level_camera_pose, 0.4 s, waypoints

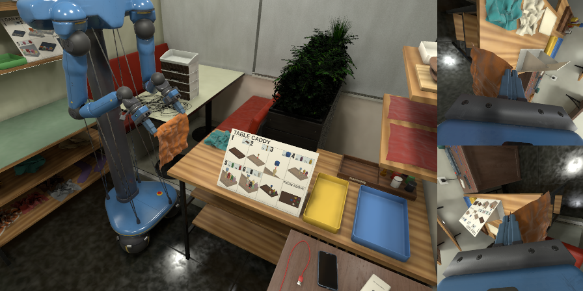R -308 669 1103, 61 72 -33, -63 69 34, 2. L -190 669 1317, 60 72 -34, 63 -69 -35, 2. Base. Camera 915, 1 56 83, 100 -2 0
R423667526561572467437569534002 L452667579560572466563431465002 B500500500

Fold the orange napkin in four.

R426679524544587476424550542000 L455679577543587476576450458000
